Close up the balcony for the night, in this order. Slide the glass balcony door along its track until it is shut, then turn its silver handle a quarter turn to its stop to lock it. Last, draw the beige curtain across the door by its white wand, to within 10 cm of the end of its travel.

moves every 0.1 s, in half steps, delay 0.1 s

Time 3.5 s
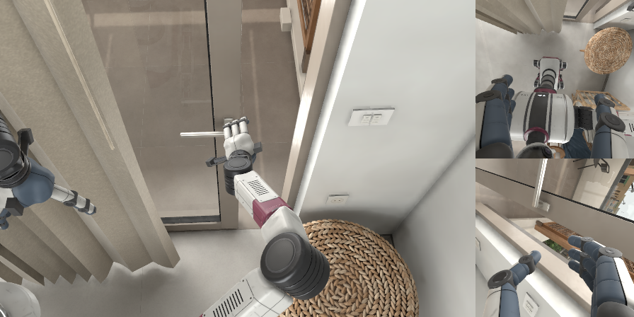C561 R504778425505552585463422550044t500468645i523530646m500530646r477530646e527709310 L415695332500600500600500504126t500576645i523426647m500426647r477426647e356670289

R456496521514508535500
R460496518513508533500
R463496515510506530500
R470496512508504525500
R476496510506502517500
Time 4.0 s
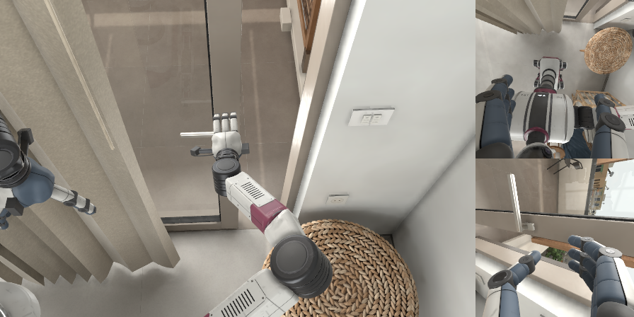C561 R493777430498543590492410543044t500468645i523530646m500530646r477530646e532721313 L415695332500600500600500504126t500576645i523426647m500426647r477426647e356670289

R485498507504502511500
hold
hold
hold
R500504500 L500504500e506502494
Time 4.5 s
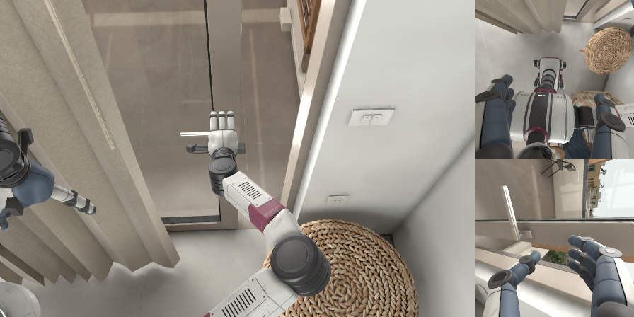C561 R491776431496540591498409540044t500468645i523530646m500530646r477530646e532724315 L415695332500600500600500504126t500576645i523426647m500426647r477426647e356670289

R500516500e491498503 L501514502e514510480
R500530500e485498507 L501528502e518524477
R500542500e482506508 L501540502e509536490
R501554502e485518511 L499550504e494544506
R499560503e485526513 L498556507498500501500e483544518
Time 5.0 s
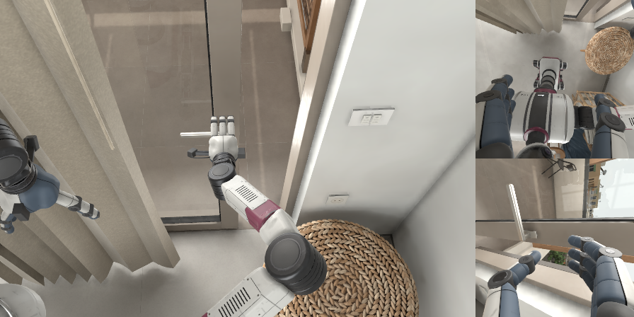C561 R491784431496540591498409540044t500468645i523530646m500530646r477530646e529725316 L415702332500600500600500504126t500576645i523426647m500426647r477426647e359674285

R499554503497500499500e489526512 L499550504e480544523
R501542502e492524509 L501542502e485544524
R500540500e494526506 L501538502e484544527
R500544500e494526508 L499542503e481544532
R501544502e495528510 L499544504497500499500e480546534
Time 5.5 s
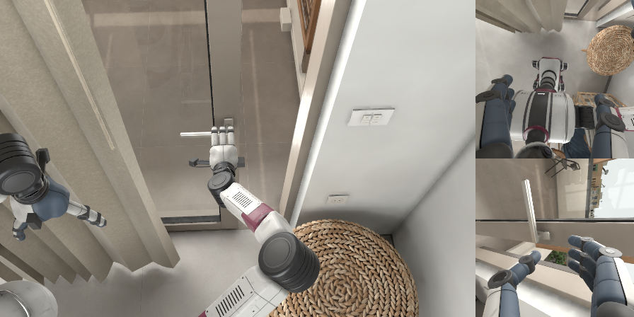C561 R491797432496541591498409541044t500468645i523530646m500530646r477530646e527732319 L415715333500600500600500504126t500576645i523426647m500426647r477426647e355686291

R501542502e497528509 L499542503e481548538
R500544500e495528510 L500542500e481550542
R500544500e496526512 L500542500e482552546
R498540501e497526509 L500540500e483554550
R500538500e495522510 L501540497e484556554
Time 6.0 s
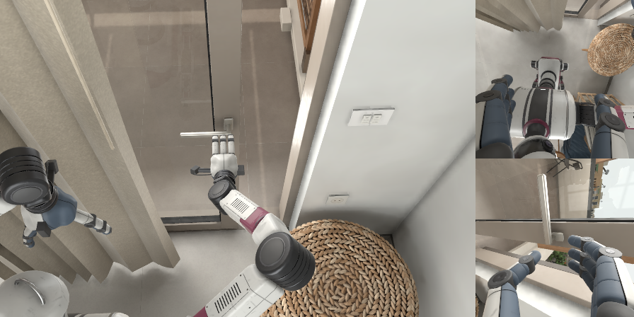C561 R491809432496541591498409541044t500468645i523530646m500530646r477530646e526739322 L415727333500600499600500504126t500576645i523426647m500426647r477426647e349699302

R502530499e492516507 L501534496503500501500e488554551
R499516498502500499500e491506503 L499524492e495546542
R499500496e485492501 L501508489e499528522
Re489488499 L501500491500500500500e500508506
R499496498
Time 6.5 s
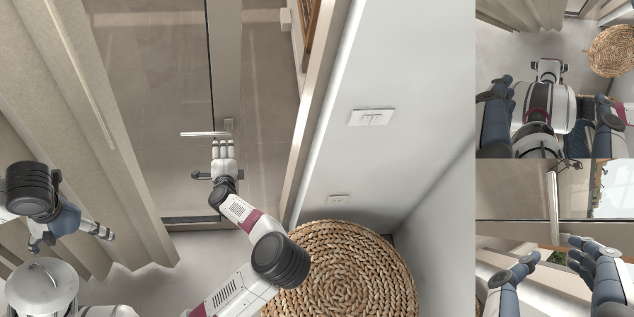C561 R491814432496541591498409540044t500468645i523530646m500530646r477530646e524742323 L415733332500600500600500505126t500576645i523426647m500426647r477426647e347711313

hold
hold
R491518511509500501500
R481526519518500502500
R477538531526500502500
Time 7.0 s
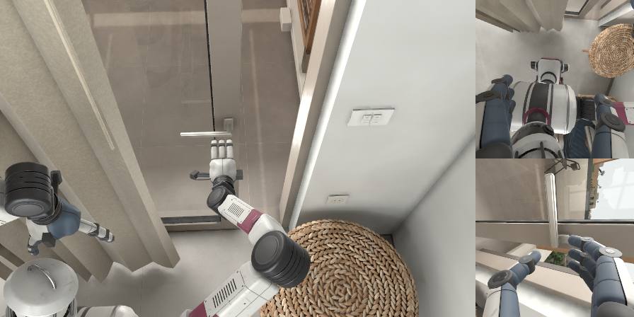C561 R489815433496537593498407537044t500468645i523530646m500530646r477530646e524743324 L415733331500600500600500504126t500576645i523426647m500426647r477426647e347711313

R474540541532500500500t500504500i500496500m500496500r500496500
R476536542534500501500t500505500i500495500m500495500r500495500
R481526542535500503500
R486518547533500504500t500505500i500495500m500495500r500495500
R491514554526498502500t500505500i500495500m500495500r500495500
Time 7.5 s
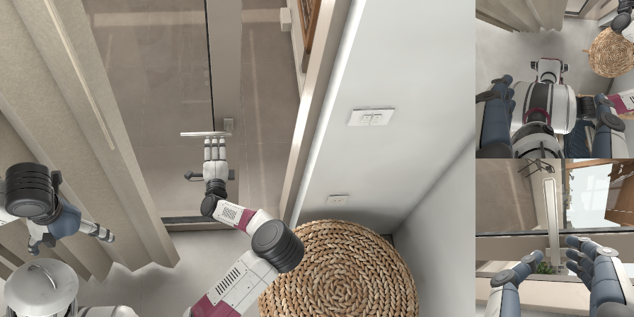C561 R483823444496509600500400509035t500472645i523525646m500525646r477525646e525764338 L415733331500600500600500504126t500576645i523426647m500426647r477426647e347711313

R494508557515498501500t500505500i500495500m500495500r500495500
R496502556t500505500i500495500m500495500r500495500
R496500546t500505500i500495500m500495500r500495500
R498500532t500505500i500495500m500495500r500495500
R499500517t500505500i500495500m500495500r500495500
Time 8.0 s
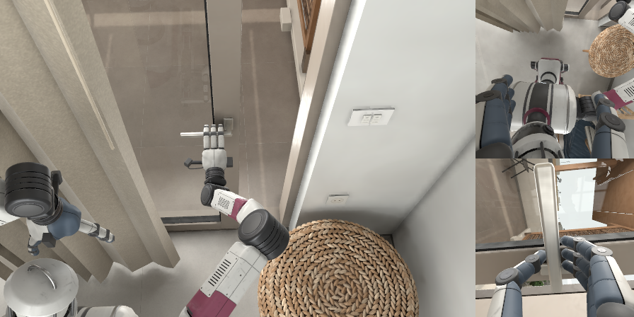C561 R482824457495499600501400499021t500479645i523518646m500518646r477518646e517771348 L415733331500600500600500504126t500576645i523426647m500426647r477426647e347711313

R500500506t500504500i500495500m500495500r500495500
Rt500504500i500495500m500495500r500495500
Rt500504500i500495500m500495500r500495500
Rt500504500i500495500m500495500r500495500
Rt500504500i500495500m500495500r500495500
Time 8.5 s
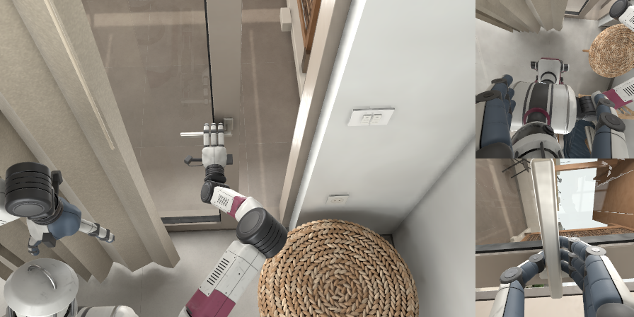C561 R482824459495500600501400500008t500485645i523511647m500511647r477511647e516772349 L415733332500600500600500504126t500576645i523426647m500426647r477426647e347711313

Rt500504500i500495500m500495500r500495500
Rt500504500i500495500m500495500r500495500
Rt500505500i500497500m500497500r500497500
Rt500502499i500499499m500499499r500499499
Rt500510495i500495497m500495497r500495497
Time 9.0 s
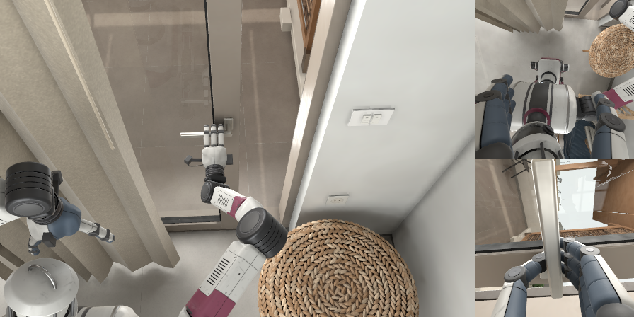C561 R482824459495500600501400500000t500490645i523505647m500505647r477505647e516772349 L415733332500600500600500504126t500576645i523426647m500426647r477426647e347711313

R509500501t500520489i500490495m500489495r500490495
R519500500t500525484i500488494m500486493r500488494
R525498500t500521487i500492496m500487494r500492496
R525498498t500522486m500485493
R524498496i500495498r500495498
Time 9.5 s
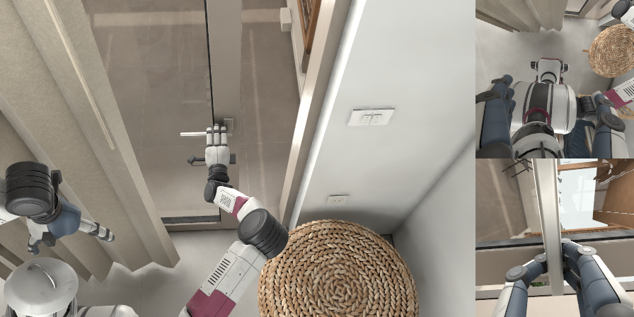C561 R484824459495500600501400500000t500494642i523497642m500506646r477497642e517772349 L415733332500600500600500504126t500576645i523426647m500426647r477426647e347711313

R527498497
R533496497i500494497m500484492r500494497
R539498497
R547498497
R556498498500504500500
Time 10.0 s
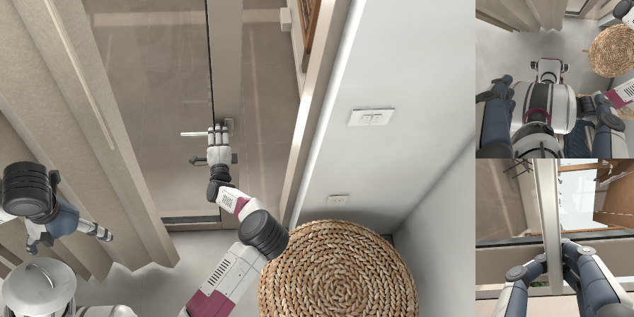C561 R486824460494500600500400500000t500494642i523496642m500506646r477496642e518772348 L414733332500600500600500504126t500576645i523426647m500426647r477426647e347711313

R565498497
R571498497
R578498499
R582498498
R588498498
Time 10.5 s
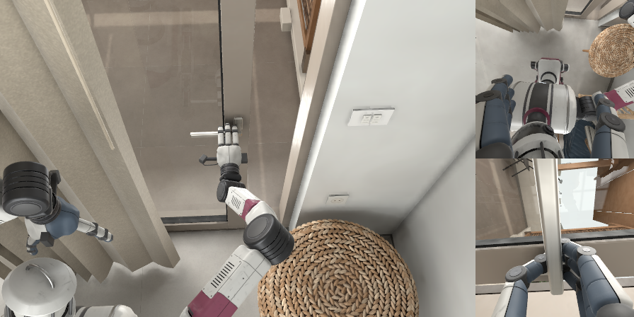C561 R493824460494500600500400500000t500494642i523496642m500506646r477496642e521773345 L414733332500600500600500504126t500576645i523426647m500426647r477426647e347711313

R592498498
R599498500
R606498500e532518470
R609498499
R612498500
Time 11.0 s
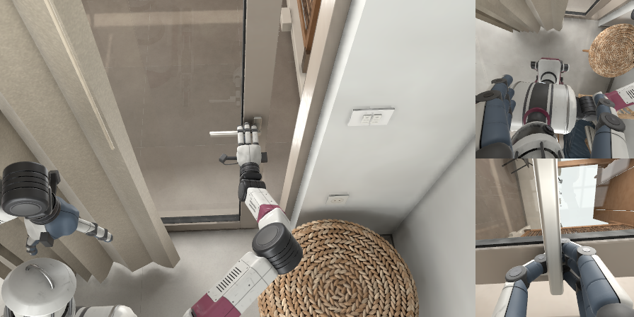C561 R509824461494500600500400500000t500494642i523496642m500506646r477496642e526776341 L414733332500600500600500504126t500576645i523426647m500426647r477426647e347711313

R609498499
R603498499
R590498499
R577498497
R563498498
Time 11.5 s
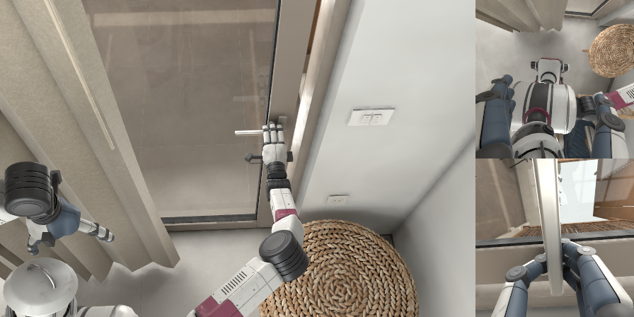C561 R532824462495500600500400500000t500494642i523496642m500506646r477496642e530780337 L415733332500600500600500504126t500576645i523426647m500426647r477426647e347711313

R550498498
R541498497
R535498497
R532498495
R535498497
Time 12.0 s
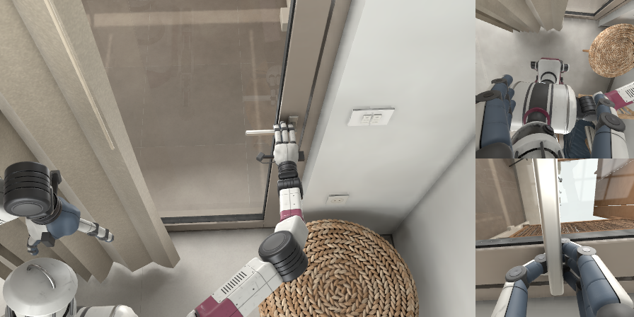C561 R539824462495500600500400500000t500494642i523496642m500506646r477496642e530782338 L414733332500600500600500504126t500576645i523426647m500426647r477426647e347711313

R537498496
R539498495
R539498495
R543498496
hold
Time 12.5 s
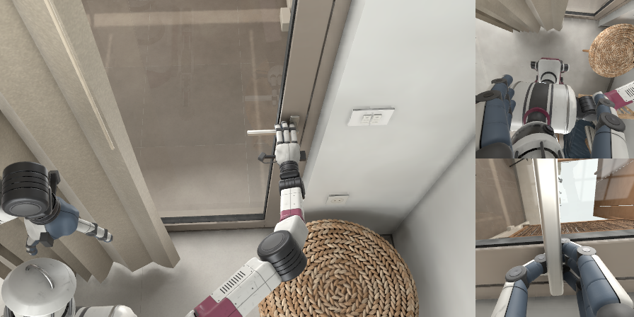C561 R540824462494500600500400500000t500494642i523496642m500506646r477496642e530782338 L414733332500600500600500504126t500576645i523426647m500426647r477426647e347711313

hold
hold
R528502497501504496500
R516506499501504489500
R508510497501502477500
R503516497501500466500
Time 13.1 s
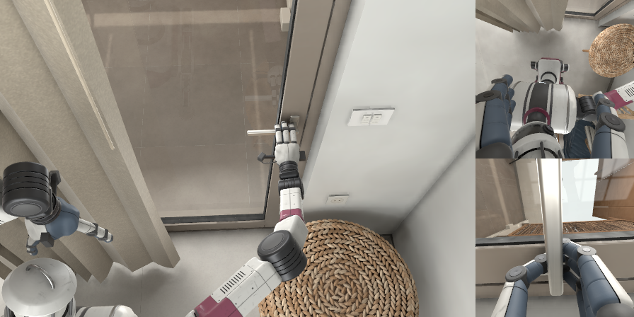C561 R540824462495499600496400499000t500495642i523497642m500506647r477495641e530782338 L414733332500600500600500504126t500576645i523426647m500426647r477426647e347711313

R505524496502500455500i500491496r500496499e497510505
R509528497500500445500t500519488i500488494r500497499e497514505
R514528497502500438500
R516528497503500434500
R522530497504502429500r500496498
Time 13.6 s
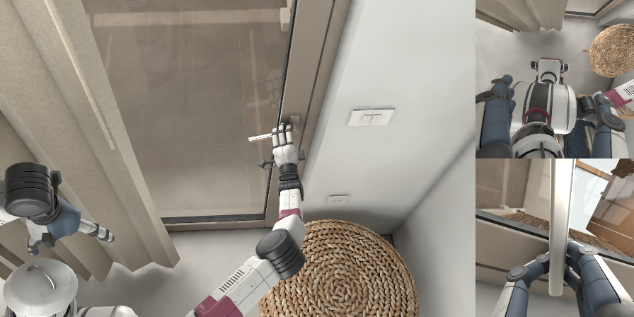C561 R540827462495500600461408498000t500496641i523500644m500507647r477495642e528784340 L415733332500600500600500504126t500576645i523426647m500426647r477426647e347711313

R527528497503502427500
R529524499503500427500t500518489
R533520497503500427500r500494497
R535516499502502430500
R537512498502502432500t500516490i500486493
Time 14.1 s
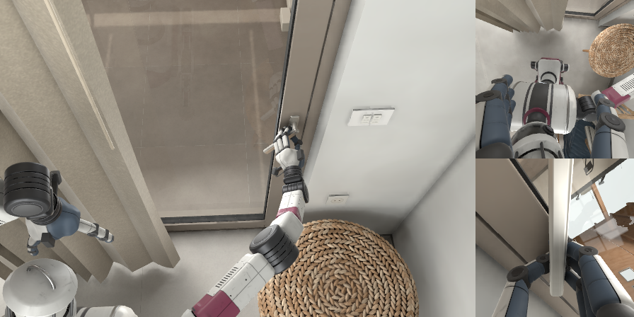C561 R545832462495499600411455495000t500498641i523500644m500509647r477496642e525787344 L415733332500600500600500504126t500576645i523426647m500426647r477426647e347711313

R535508499502502438500t500514491r500493496
R533504497502502444500r500492496
R533502497503502453500t500514492i500485492r500493497
R528500497502500463500
R524498496502500474500
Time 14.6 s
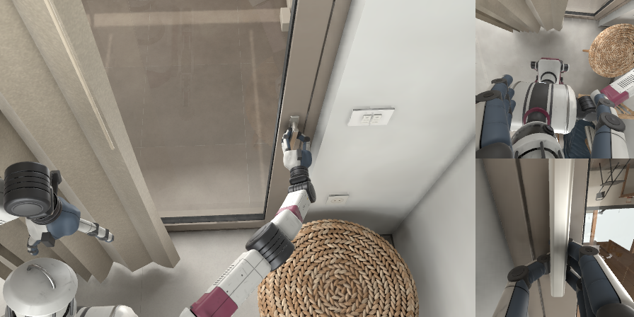C561 R550834463495500600400506495000t500499640i523500644m500509648r477497642e522789346 L415733332500600500600500504126t500576645i523426647m500426647r477426647e347711313

R524498496500502481500t500512493i500491497m500485494r500496499e506506494
R523500494501502491500t500504498i500495498m500495498r500499500e508506493
R520500496502500499500t500498501i500496499m500500499r500501501
R513502496500500506500t500497501i500495498m500501500r500502500
R506504494499500511500t500495500i500496497m500502499r500502500
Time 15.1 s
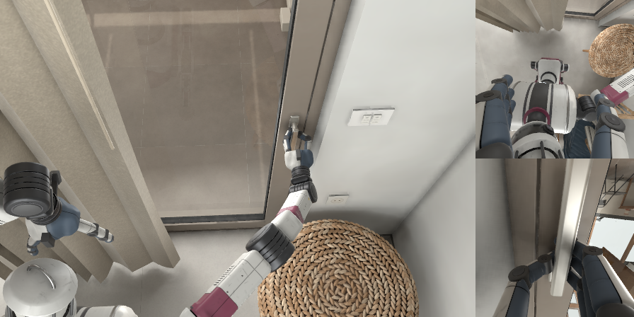C561 R551833463496499600402518496000t500500640i523509647m500512648r477498642e523790346 L415733332500600500600500504126t500576645i523426647m500426647r477426647e347711313

R502504493499498515500t500495500i500497497m500503499r500503500
R496504493499498517500t500484503i500510499m500510499r500518502
R493502492499498517500t500475504i500523500m500517499r500525502
R489500493499498515500t500477504i500523501r500526503
R492500496499498509500t500483502i500514501
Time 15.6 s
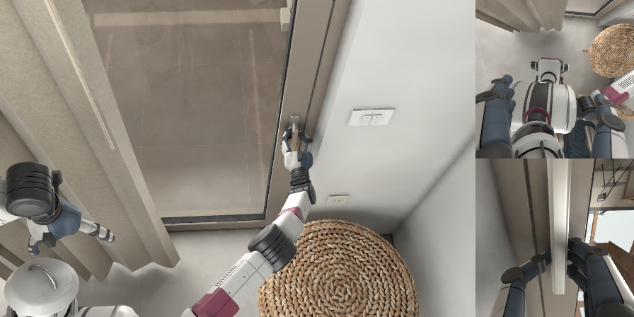C561 R551834462496499600400504496017t500486643i523517645m500521647r477514644e524789345 L415733332500600500600500504126t500576645i523426647m500426647r477426647e347711313

Ri500505501r500507501
hold
hold
R501500478
R503500453t500499500
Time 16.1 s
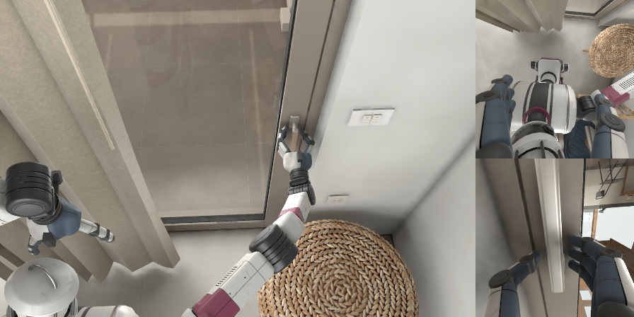C561 R550834461495500600400500495043t500469645i523530647m500530647r477530646e524788345 L415733332500600500600500504126t500576645i523426647m500426647r477426647e347711313

R501500428499500503500
R492500420497500503500e552462430
R460498438489498512500
R426496462479496520500
R404492484474496523500
